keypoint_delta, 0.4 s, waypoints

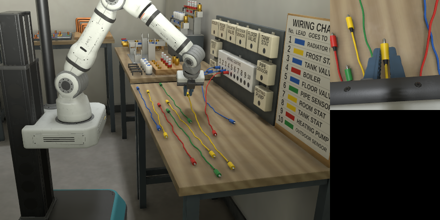R 102 448 1487, -4 82 57, 100 0 8, 12. Base. Camera 526, 0 33 94, 100 0 0

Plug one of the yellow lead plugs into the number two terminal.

R494446596581501498553501477 B500500500
